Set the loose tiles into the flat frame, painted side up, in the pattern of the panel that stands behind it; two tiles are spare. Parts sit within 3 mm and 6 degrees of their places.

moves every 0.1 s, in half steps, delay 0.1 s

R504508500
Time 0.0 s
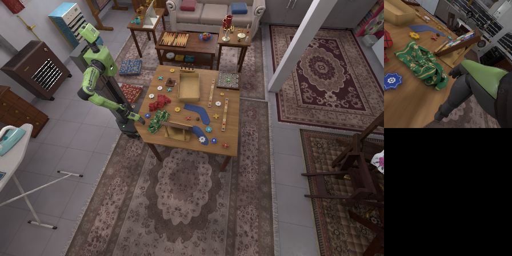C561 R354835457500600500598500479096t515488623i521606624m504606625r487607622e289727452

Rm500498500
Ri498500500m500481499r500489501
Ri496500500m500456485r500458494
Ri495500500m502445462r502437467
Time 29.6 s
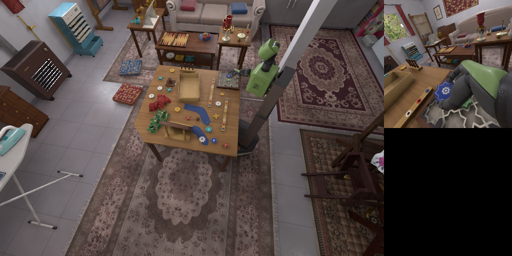C561 R591839614424564492489500599033t515512624i515577625m507545563r490543556e700809572

R502500498 B512500515
B509500512
B505500508
hold
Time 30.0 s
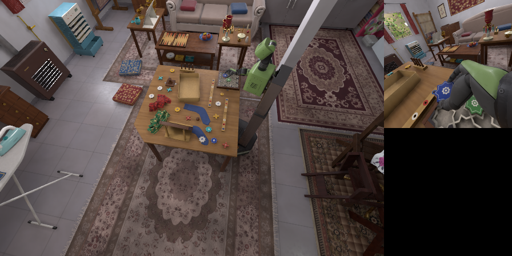C561 R583839615424564489486500599033t515513624i515577625m507545563r490543556e695809576

hold
hold
hold
hold
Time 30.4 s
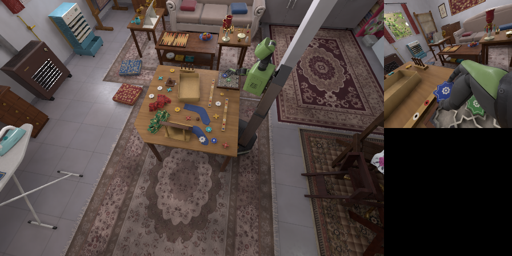C561 R583839615424564489486500599033t515513624i515577625m507545563r490543556e694809576

hold
hold
hold
B495500505
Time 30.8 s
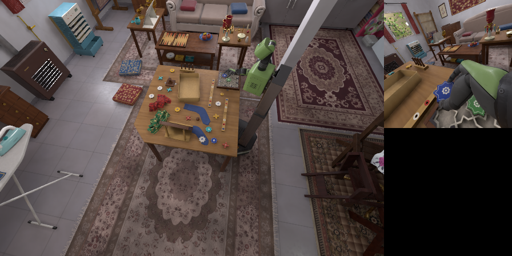C561 R582839615424564489485500599033t515513624i515577625m507545563r490543556e694809576

B483500517
B468499534
R504498494 B454498550
B446497558
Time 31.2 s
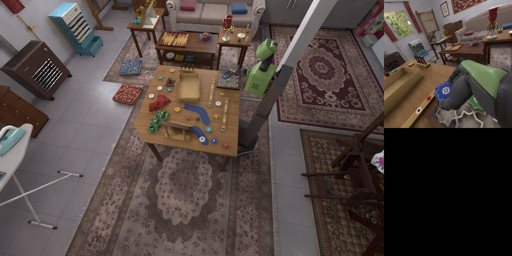C561 R583840609425565485481501598033t515513624i515577625m507545563r490543556e697809575

B444497558
R500502500 B448497554
B458498544
B473499529
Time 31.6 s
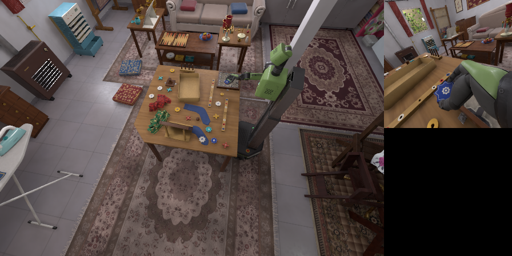C561 R587839585429564472464500593033t515513624i515577625m507545563r490543556e705810572

B488499512
R496506504
hold
hold
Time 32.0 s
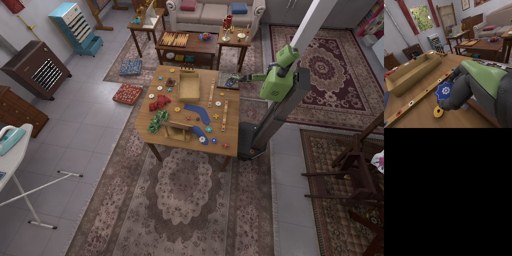C561 R588839580430564469460500592033t515513624i515577625m507545563r490543556e706809572

hold
hold
hold
hold
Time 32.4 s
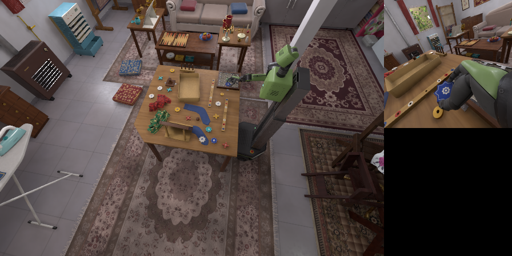C561 R588839580430564469460500592033t515513624i515577625m507545563r490543556e706809572

R493512517502504498500 B500500500
R483522537502508498500
R473530558504514496500
R464532575504516496500
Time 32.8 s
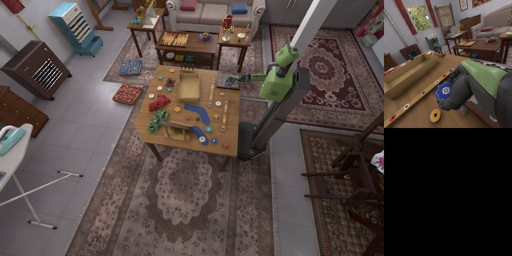C561 R587841584429565472463500593033t515513624i515577625m507545563r490543556e704811572

R462538581504518496500
R464542579502518494500
R471544562502514494500
R479544542500510494500
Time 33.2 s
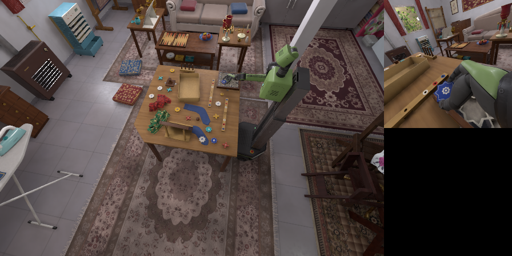C561 R578850603429568483476499597033t515513624i515577625m507545563r490543556e690817572

R488538523498506496500
R495528510498504498500
R500516504
hold
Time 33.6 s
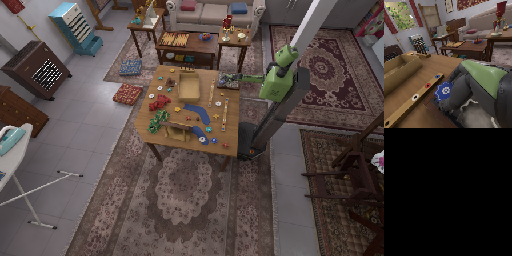C561 R576857608430570485480500598033t515513624i515577625m507545563r490543556e686819571

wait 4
R500502496
hold
hold
hold
R500516498
